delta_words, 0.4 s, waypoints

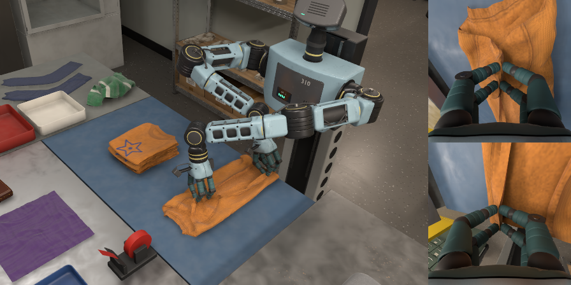R 262 959 1122, 28 92 -28, -65 39 65, 0, tips 19 -10 128, 19 6 127, -19 8 128, -19 -8 128. L 23 939 952, 13 96 -24, -47 28 84, 0, tips 19 10 129, 19 -6 128, -19 -9 129, -19 7 129. Base. Camera 994, 4 60 80, 100 -7 0

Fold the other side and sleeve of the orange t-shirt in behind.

R left 4 down 3 away 3 tipnear 1 tipright 1t500522487i500470478m500468477r500533475 L left 6 down 12 away 8 tipnear 1 cw 2 tipright 1t500477486i500532475m500535474r500466474 B500500500
